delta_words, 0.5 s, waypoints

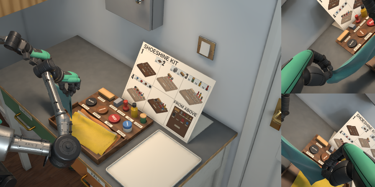R -292 981 1163, 1 100 1, 65 -1 76, 0, tips 16 34 124, 22 47 124, 5 43 123, -10 43 56, -22 42 51. L -425 984 1303, -1 100 -1, -84 -1 -53, 0, tips 16 -49 122, 23 -62 124, 7 -60 124, -10 -43 56, -22 -42 51. Base. Camera 1172, 0 65 76, 100 -1 0

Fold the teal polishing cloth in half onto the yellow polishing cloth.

R right 22 near 55 ccw 2t502523491i497488495m499493495r500500500l501499501 L right 16 up 1 near 60 ccw 2t502482491i498509497m499510496r500500500l500500500 B500500500
